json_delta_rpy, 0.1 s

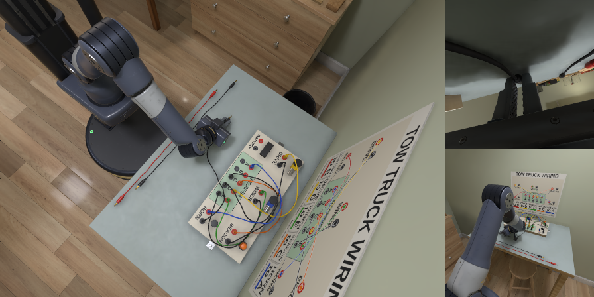R 541 166 16, 3 83 -56, -100 4 0, 10. Base. Camera 708 -175 831, -13 29 -95, 80 59 7

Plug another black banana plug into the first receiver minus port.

{"arm": {"position": {"x": 2.8, "y": -1.3, "z": 14.0}, "rotation": {"roll": -0.7, "pitch": -0.6, "yaw": 0.7}, "grip": 0.00}}
